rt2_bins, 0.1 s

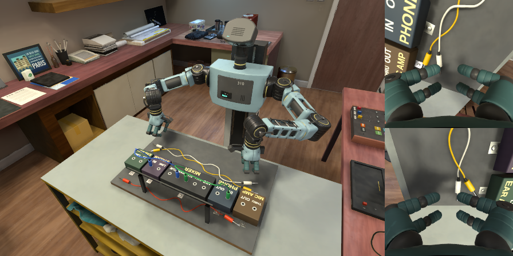R 476 -262 89, 0 0 -100, 100 1 0, 25, tips 19 -21 110, 19 20 110, -19 21 110, -19 -20 110. L 501 210 89, 0 0 -100, -91 -42 0, 25, tips 19 21 110, 19 -21 110, -19 -21 110, -19 21 110. Base. Camera 1132 319 777, -68 -40 -61, -48 88 -4

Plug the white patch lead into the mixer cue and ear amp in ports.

0 128 129 127 130 129 128 89 128 121 134 128 131 132 128 131 132 128 124 132 128 127 127 127 126 128 91 128 135 134 128 125 132 128 125 132 128 131 132 128 128 128
